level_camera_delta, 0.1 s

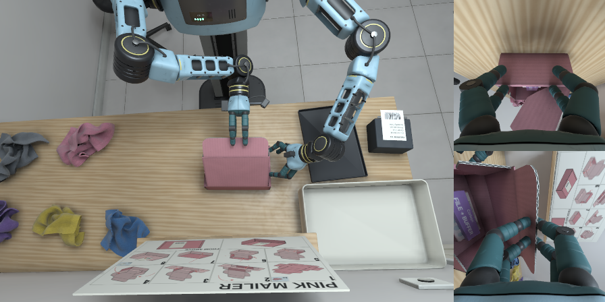R -29 760 246, -2 26 -96, -1 -96 -26, 0, tips 19 -4 129, 19 8 131, -19 9 131, -19 -4 130. L 94 916 213, -59 81 1, -1 0 -100, 70, tips 19 43 131, 19 -43 131, -19 -44 131, -19 43 131. Base. Camera 1793, -8 96 27, 100 9 0

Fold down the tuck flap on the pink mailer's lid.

R499509506486499501500t500521487i500455455m500457459r500541463 L498510501500500498501t500500500i500500500m500502502r500500501 B500500500
